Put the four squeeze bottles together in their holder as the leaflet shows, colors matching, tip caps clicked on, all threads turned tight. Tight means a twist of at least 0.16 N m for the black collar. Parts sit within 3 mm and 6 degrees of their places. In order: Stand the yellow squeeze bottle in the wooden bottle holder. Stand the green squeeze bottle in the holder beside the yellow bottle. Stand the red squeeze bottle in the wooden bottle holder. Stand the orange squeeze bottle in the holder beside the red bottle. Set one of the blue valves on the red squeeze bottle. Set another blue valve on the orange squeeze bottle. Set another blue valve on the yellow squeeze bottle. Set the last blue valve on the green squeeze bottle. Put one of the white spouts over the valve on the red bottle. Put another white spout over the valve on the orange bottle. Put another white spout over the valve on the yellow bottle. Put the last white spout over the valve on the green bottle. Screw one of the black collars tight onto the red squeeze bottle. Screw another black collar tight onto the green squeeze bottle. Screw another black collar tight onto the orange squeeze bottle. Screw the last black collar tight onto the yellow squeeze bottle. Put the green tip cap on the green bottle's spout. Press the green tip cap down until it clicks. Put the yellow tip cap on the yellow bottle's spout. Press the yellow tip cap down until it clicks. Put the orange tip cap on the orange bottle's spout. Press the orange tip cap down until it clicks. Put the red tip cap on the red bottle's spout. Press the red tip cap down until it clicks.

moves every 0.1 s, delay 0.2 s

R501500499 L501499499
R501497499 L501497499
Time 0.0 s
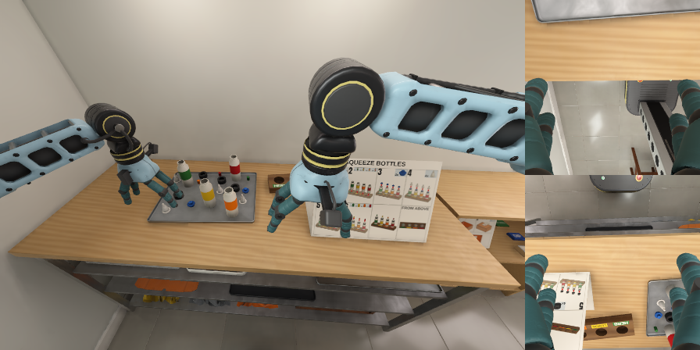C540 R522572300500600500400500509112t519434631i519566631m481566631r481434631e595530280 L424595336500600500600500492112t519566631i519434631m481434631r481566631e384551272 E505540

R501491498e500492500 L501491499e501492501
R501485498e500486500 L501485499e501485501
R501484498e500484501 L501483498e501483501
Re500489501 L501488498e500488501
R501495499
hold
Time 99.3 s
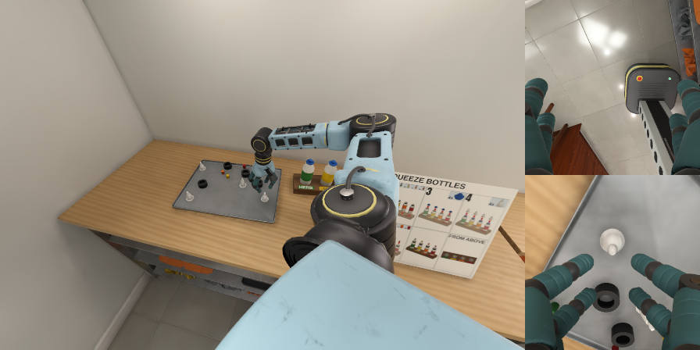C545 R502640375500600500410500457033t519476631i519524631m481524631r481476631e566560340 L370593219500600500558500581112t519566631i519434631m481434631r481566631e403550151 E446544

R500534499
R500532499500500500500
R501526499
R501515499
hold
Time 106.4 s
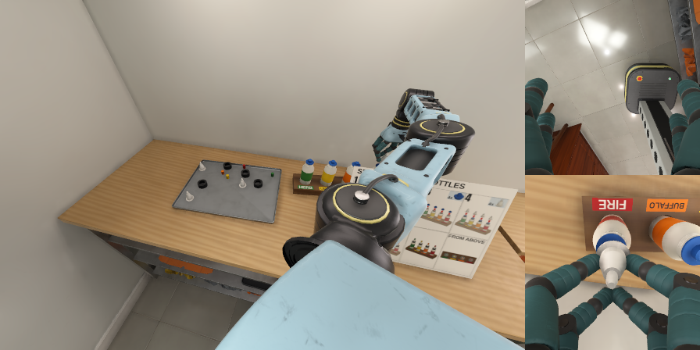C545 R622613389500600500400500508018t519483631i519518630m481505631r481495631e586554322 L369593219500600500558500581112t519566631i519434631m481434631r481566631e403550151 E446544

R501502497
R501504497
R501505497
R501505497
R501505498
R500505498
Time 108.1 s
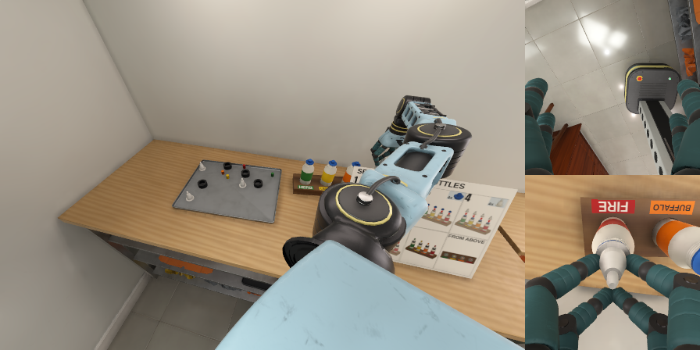C545 R623618389500600500400500508018t519483631i519518630m481506631r481494631e586556322 L369593219500600500558500581112t519566631i519434631m481434631r481566631e403550152 E446544

R501499498t500496500i500504500m500504500r500496500
R501492498t500490500i500510500m500514499r500485499
R500481499t500489500i500511501m500516500r500484500
R493467499t500495500i500506501
R483458499t500501500i500499501r500492500
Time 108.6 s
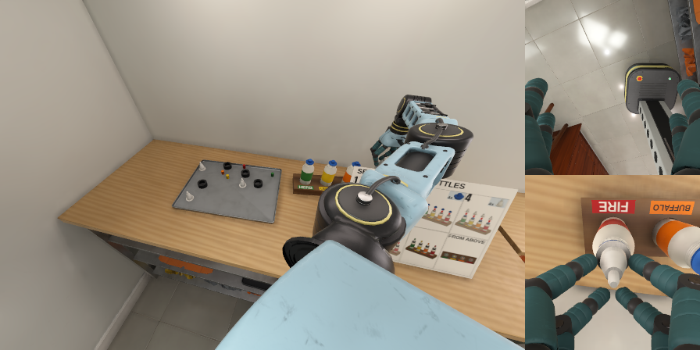C545 R623616389500600500400500508036t519474631i519526631m481517631r481484631e587555321 L369593219500600500558500581112t519566631i519434631m481434631r481566631e403550151 E446544

R465462500t500504500i500496500
R449474500
R438489501
R434499501
R432506502
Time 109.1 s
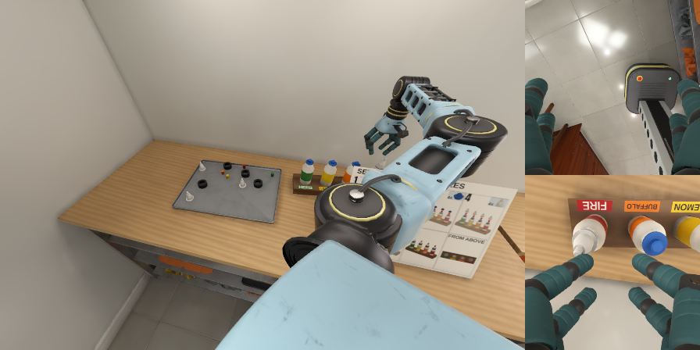C545 R608603390501600500400501508033t519476631i519525631m481524632r481476631e590549315 L369593219500600500558500581112t519566631i519434631m481434631r481566631e403550152 E446544

R432509501
R432510501
R432510501
R432511501
R432511501
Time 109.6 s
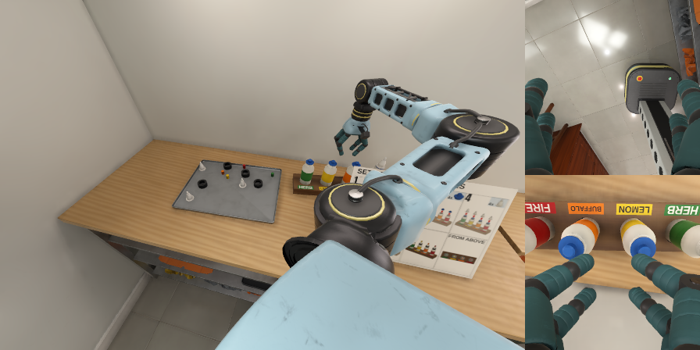C545 R579607391501600500400501508033t519476631i519525631m481524632r481476631e590549315 L369593219500600500558500581112t519566631i519434631m481434631r481566631e403550151 E446544

R433511502
R433510502
R434510502
R434510501
R433511501
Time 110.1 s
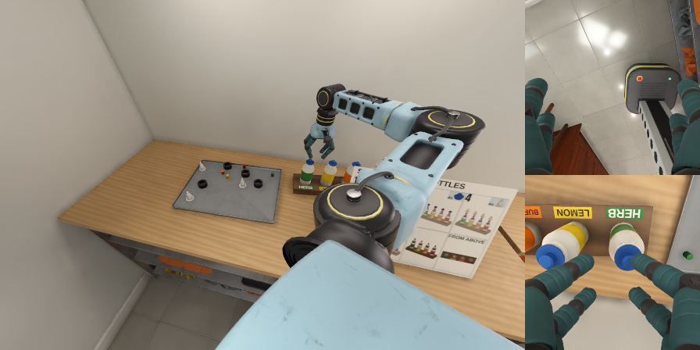C545 R551611392501600500400501508033t519476631i519525631m481524632r481476631e584550324 L369593219500600500558500581112t519566631i519434631m481434631r481566631e403550151 E446544

R433511501
R434511502
R434510502
R434510502
R434510501
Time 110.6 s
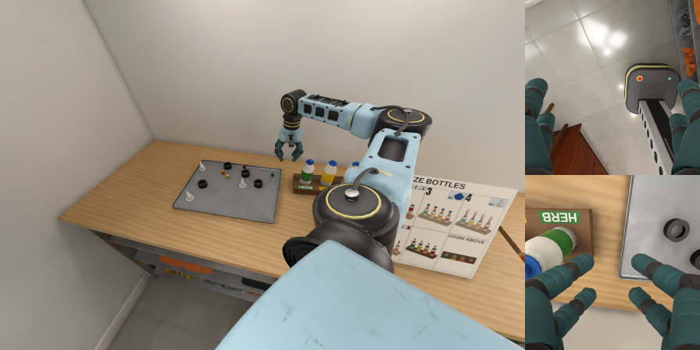C545 R522616394501600500400501508033t519476631i519525631m481524632r481476631e572555336 L370593219500600500558500581112t519566631i519434631m481434631r481566631e403550151 E446544

R434511501
R434514501
R436519502
R440526501e448514513
R451535501501500501500
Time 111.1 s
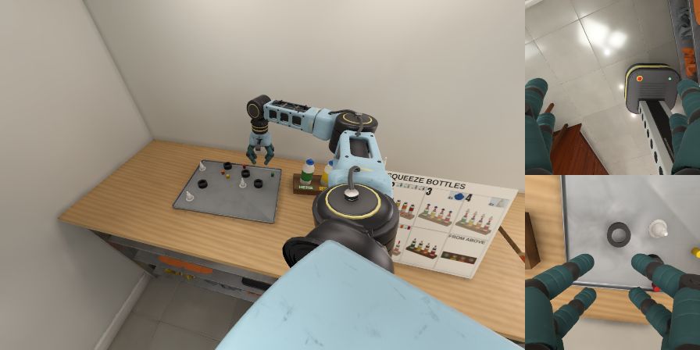C545 R494622395501600499400501508033t519476631i519525631m481524632r481476631e552563346 L370593219500600500558500581112t519566631i519434631m481434631r481566631e403550151 E446544

R464541501
R479538500
R492531500
R499518500
hold
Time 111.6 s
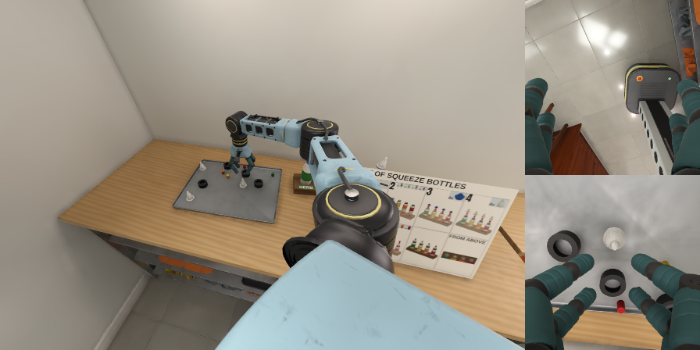C545 R479637395500600500400500508033t519476631i519525631m481524632r481476631e538568348 L370593219500600500558500581112t519566631i519434631m481434631r481566631e404550151 E446544

R501502499
hold
hold
hold
hold
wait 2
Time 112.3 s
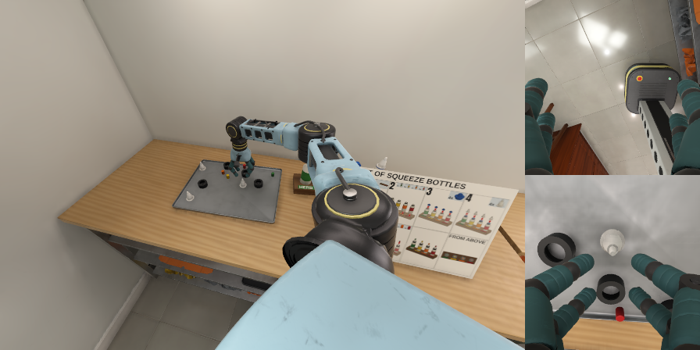C545 R479640396500600500400500508033t519476631i519525631m481524632r481476631e538569348 L370593219500600500558500581112t519566631i519434631m481434631r481566631e404550151 E446544

R501499500
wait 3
R501507499
R500515499
R500527499
R500533500
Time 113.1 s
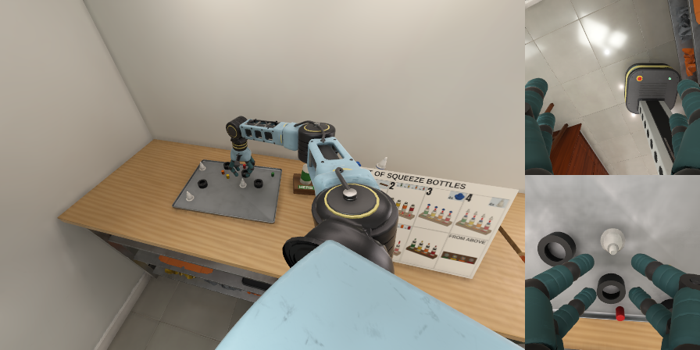C545 R479641396500600500400500508033t519476631i519525631m481524632r481476631e537570347 L370593219500600500558500581112t519566631i519434631m481434631r481566631e404550151 E446544

R501532499
R501525499
R501515499
hold
hold
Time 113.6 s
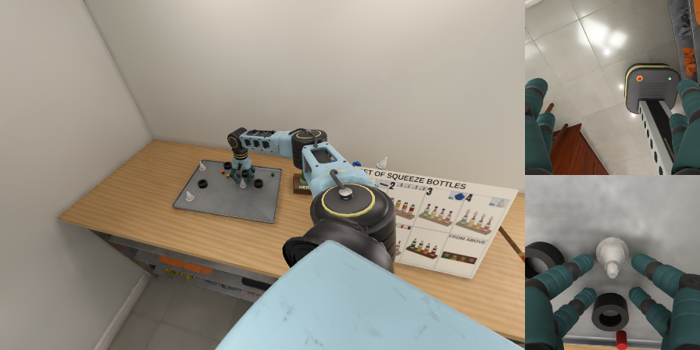C545 R479653396500600500400500508033t519476631i519525631m481524632r481476631e533575346 L370593219500600500558500581112t519566631i519434631m481434631r481566631e404550151 E446544

hold
hold
Rt500505500i500495500m500494500r500506500
hold
Rt500505500i500495500m500494500
Rt500505500i500495500m500493500r500506500
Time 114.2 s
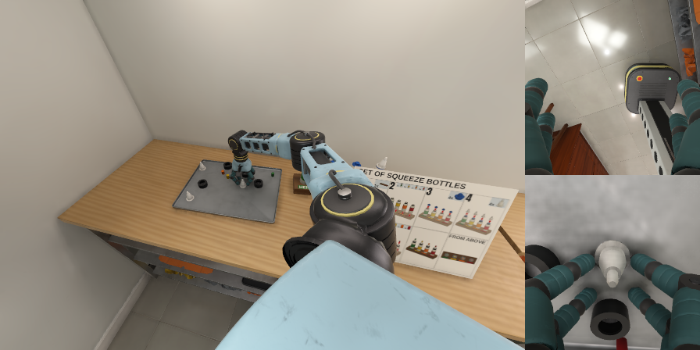C545 R479654396500600500400500508026t519479631i519522631m481521632r481479631e533575346 L370593219500600500558500581112t519566631i519434631m481434631r481566631e404550151 E446544

Rt500505500i500495500m500494500r500506500
Rt500501500i500499500m500494500
Rt500499500m500493500r500506500
Rm500494500r500506500
Rm500494500r500506500
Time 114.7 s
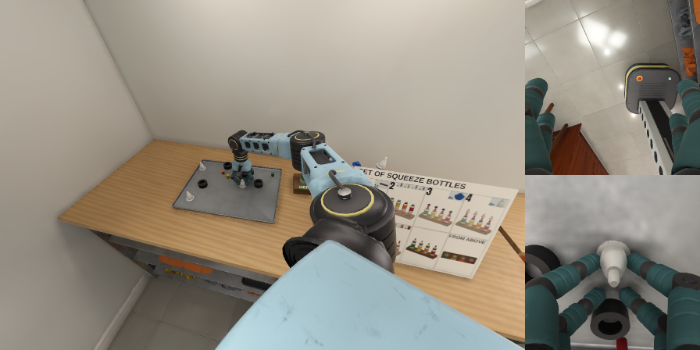C545 R479654396500600500400500508022t519482631i519520632m481512632r481486631e533575347 L370593219500600500558500581112t519566631i519434631m481434631r481566631e404550151 E446544

Rm500494500r500506500
Rr500506500
Rt500504499i500495499m500495498r500504498
Rt500508497i500489496m500491494r500508495
Rt500511496i500484494m500486491r500513492
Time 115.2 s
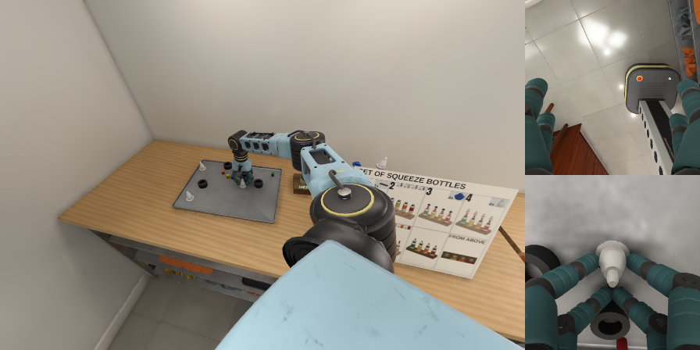C545 R479654396500600500400500508022t519481631i519519631m481506632r481493632e533575346 L370593219500600500558500581112t519566631i519434631m481434631r481566631e404550151 E446544

hold
hold
R501494499m500487494
R502485498
R511474496
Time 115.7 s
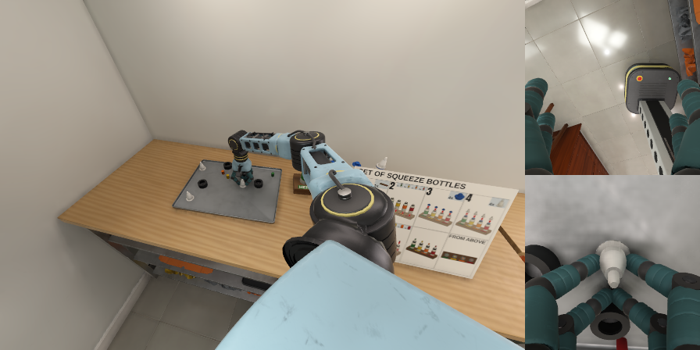C545 R479654396500600500400500508018t519483631i519518631m481505630r481494630e533575346 L370593219500600500558500581112t519566631i519434631m481434631r481566631e404550151 E446544

R526466493
R541461490
R552459487
R557459485
R559460485
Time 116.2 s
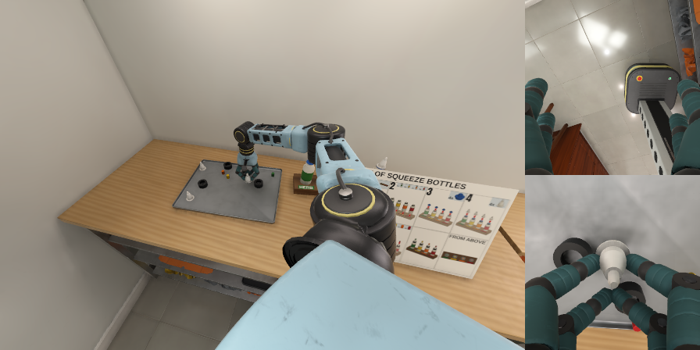C545 R490641393500600501400499508018t519483631i519518631m481505630r481494630e549567346 L370593219500600500558500581112t519566631i519434631m481434631r481566631e404550151 E446544

R560461485
R560461485
R561462486
R563464487e543479468
R565467489
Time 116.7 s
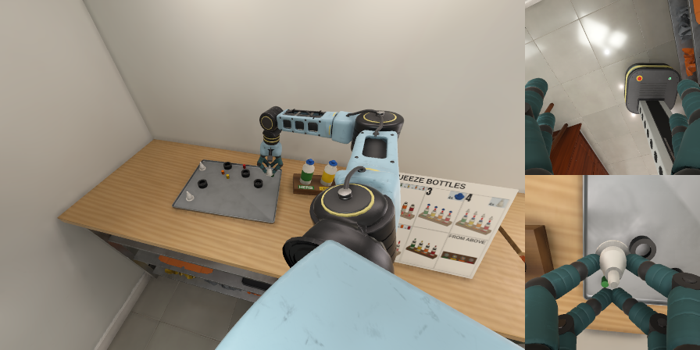C545 R515624388499600501400499508018t519483631i519518631m481505630r481494630e572555336 L370593219500600500558500581112t519566631i519434631m481434631r481566631e403550151 E446544

R566470492
R568474494
R569478497
R570482500
R570486502
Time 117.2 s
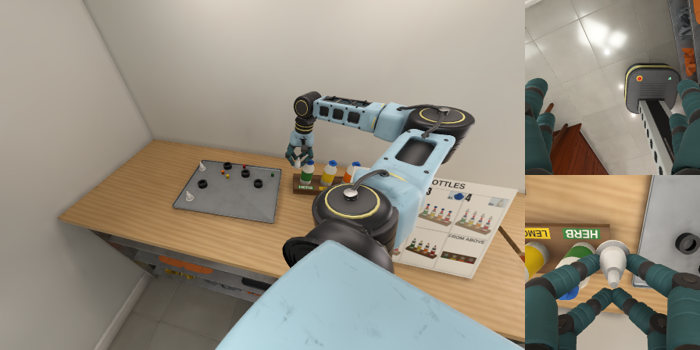C545 R542612385499600501400499508018t519483631i519518631m481505630r481494630e586548322 L369593219500600500558500581112t519566631i519434631m481434631r481566631e403550151 E446544

R571490505
R571494508
R571497510
R571498511e503506496
R570500511e500507502
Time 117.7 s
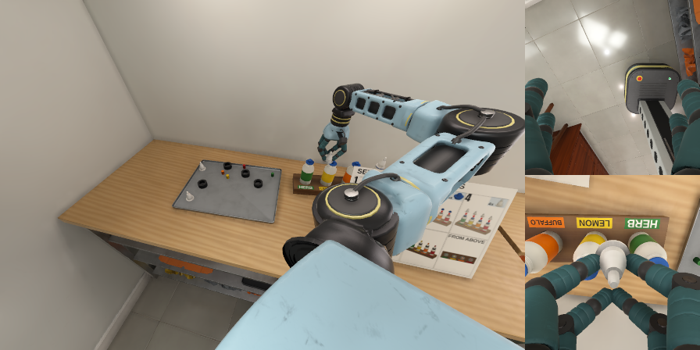C545 R572608387499600500400499508018t519483631i519518631m481505630r481494630e591546313 L369593219500600500558500581112t519566631i519434631m481434631r481566631e403550151 E446544

R567503510
R555508508
R536514505
R519514503
R507510501
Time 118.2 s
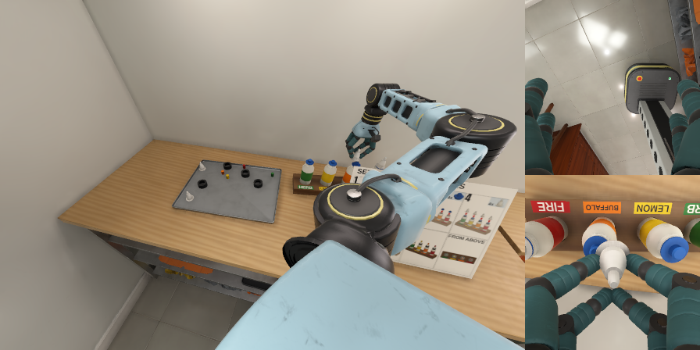C545 R597610391499600500400499508018t519483631i519518631m481505630r481494630e590549316 L369593219500600500558500581112t519566631i519434631m481434631r481566631e403550151 E446544

hold
hold
hold
hold
hold
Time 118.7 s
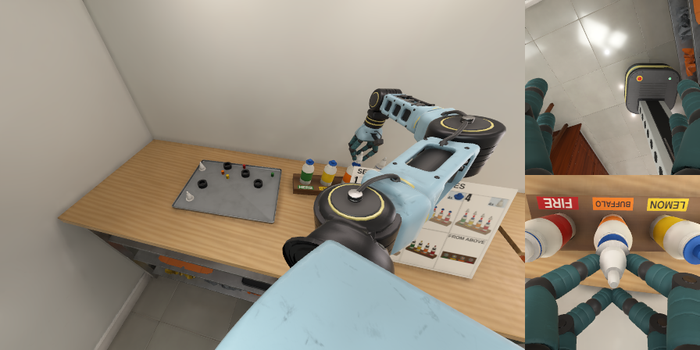C545 R599613392500600500400500508018t519483631i519518631m481505630r481494630e590550316 L369593219500600500558500581112t519566631i519434631m481434631r481566631e403550151 E446544

hold
R500499498
R499499498
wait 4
R501501499i500484494
R501503498
R501505498
R501505498
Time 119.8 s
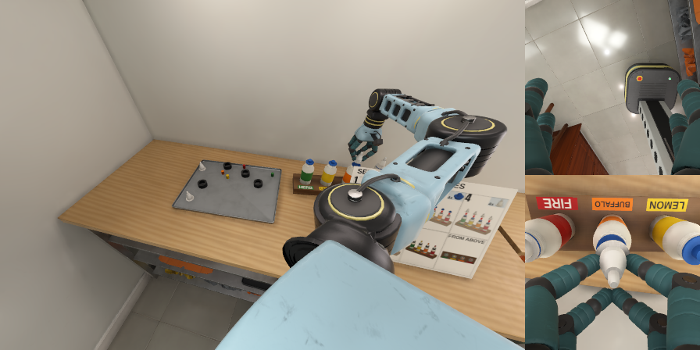C545 R599613392500600500400500508018t519483631i519518631m481505630r481494630e590550316 L369593219500600500558500581112t519566631i519434631m481434631r481566631e403550151 E446544

R501505499
R501505499
R500505499
R500505499
R500504499
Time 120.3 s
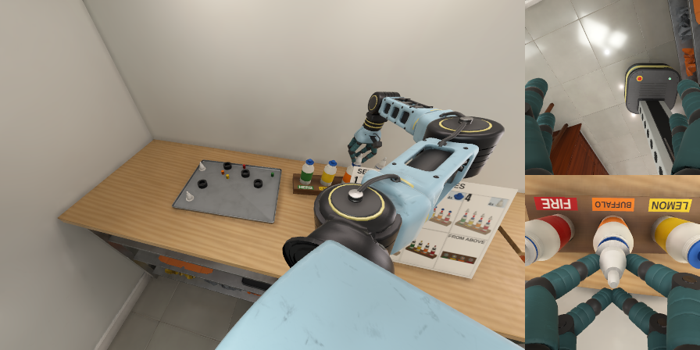C545 R599616392500600500400500508018t519483631i519518631m481505630r481494630e590550316 L369593219500600500558500581112t519566631i519434631m481434631r481566631e403550151 E446544

R500504498
hold
hold
R501500499
hold
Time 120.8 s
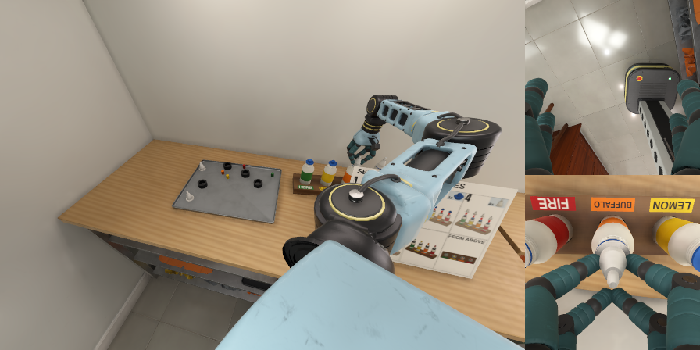C545 R599618392500600500400500508018t519483631i519518631m481505630r481494630e590551317 L369593219500600500558500581112t519566631i519434631m481434631r481566631e403550151 E446544

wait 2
Rt500504499i500492497m500493497r500506497
R500499499t499500500i500500499m500499500r500499500
Rt500498500i500502500m500502500r500498500
R501498499t500496500i500504500m500504500r500496500
R501490498t500491500i500509500m500515500r500486500
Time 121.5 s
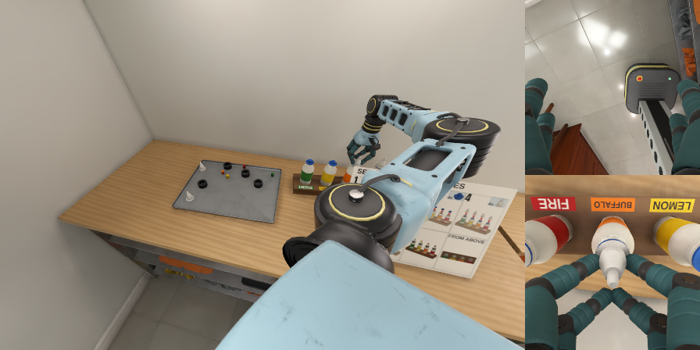C545 R599618392500600500400500508020t518482631i519519631m481506631r481492630e590551317 L369593219500600500558500581112t519566631i519434631m481434631r481566631e403550152 E446544

R499480498t500491500i500509500m500517500r500486500
R492467496t500497500i500504500r500488500
R482460494i500499500r500493500
R466468489
R451482485
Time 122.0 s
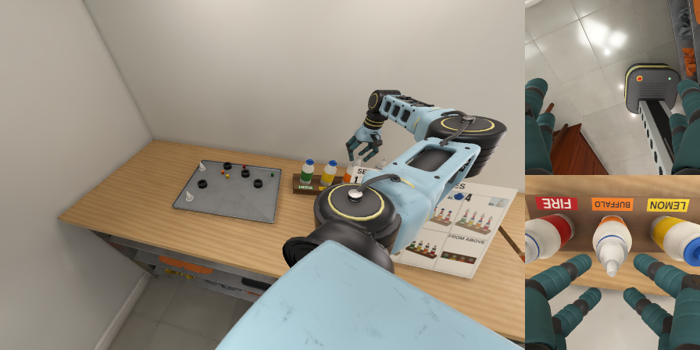C545 R598611391500600500400500508037t519474631i519527631m481522631r481478631e590548315 L369593219500600500558500581112t519566631i519434631m481434631r481566631e403550151 E446544

R441499482
R437509482
R436516482
R436519482
R436520481
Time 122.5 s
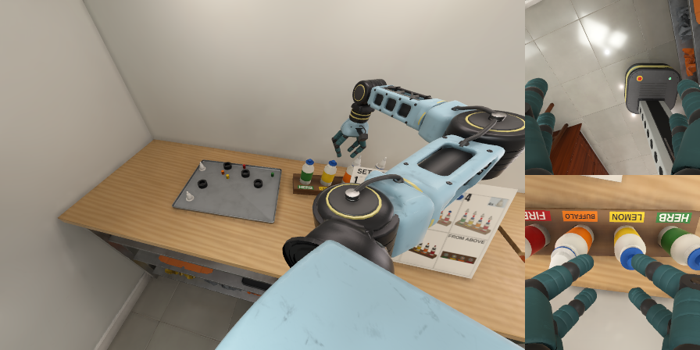C545 R576606386501600500400501508033t519476631i519525631m481524631r481476631e592545311 L369593219500600500558500581112t519566631i519434631m481434631r481566631e403550152 E446544

R436520481
R436520481
R437520482
R437520482
R437520482
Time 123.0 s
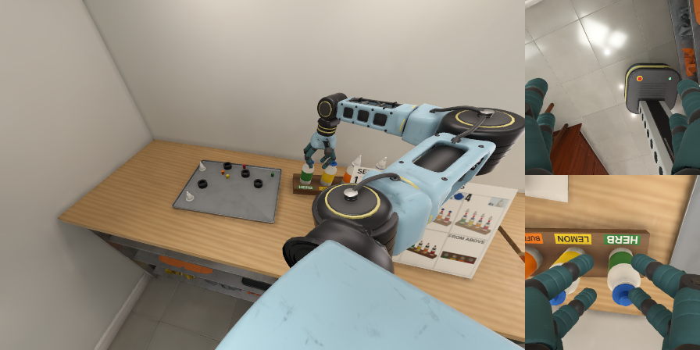C545 R549615379501600500400501508033t519476631i519524631m481524631r481476631e589546316 L369593219500600500558500581112t519566631i519434631m481434631r481566631e403550151 E446544

R437520482
R437519482
R437519482
R438519482
R438519482
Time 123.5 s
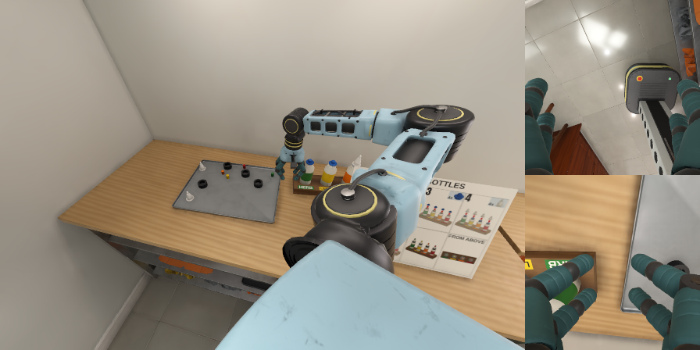C545 R523624372501600500400501508033t519476631i519524631m481524631r481476631e580551329 L369593219500600500558500581112t519566631i519434631m481434631r481566631e403550151 E446544

R439520482
R442522484
R449524485
R463524489
R479522493
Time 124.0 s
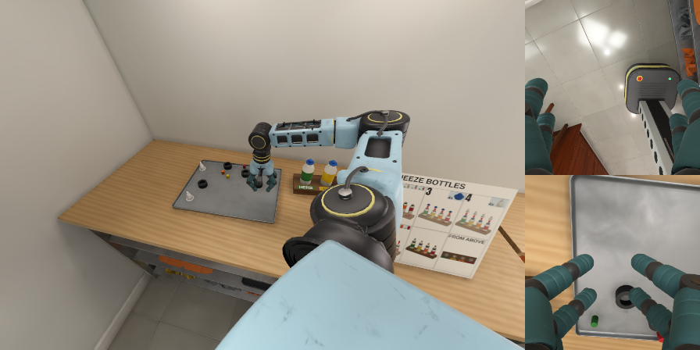C545 R497633365500600500400500508033t519476631i519524631m481524631r481476631e565560341 L370593219500600500558500581112t519566631i519434631m481434631r481566631e403550151 E446544

R491514496
hold
hold
R501500499
hold
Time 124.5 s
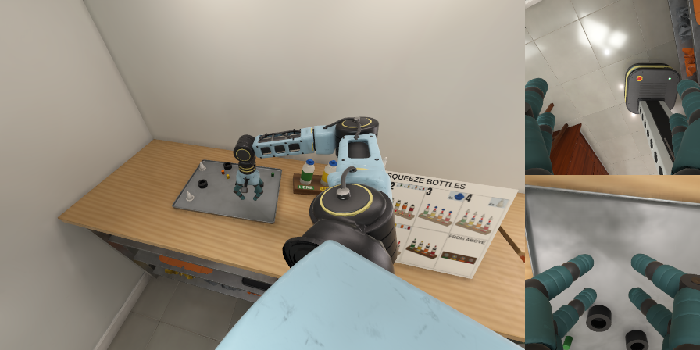C545 R489640363500600500400500508033t519476631i519524631m481524631r481476631e560563343 L370593219500600500558500581112t519566631i519434631m481434631r481566631e404550151 E446544

hold
hold
hold
R501499500
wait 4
R501500499 B505502501
B515505502
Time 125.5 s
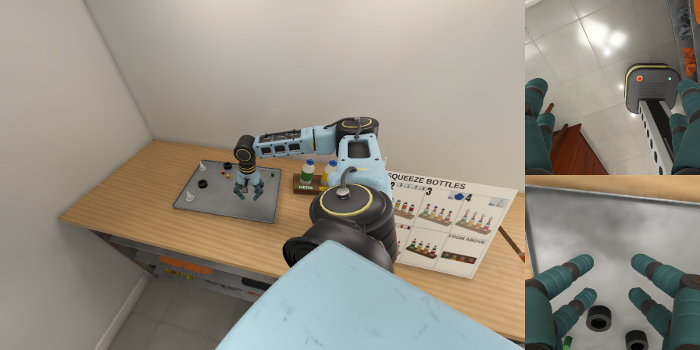C545 R489640363500600500400500508033t519476631i519524631m481524631r481476631e560563343 L370593219500600500558500581112t519566631i519434631m481434631r481566631e403550151 E446544

B526509504
R496501501500500499500 B536512506
B544515507
B550517507
R500499499 B553519508
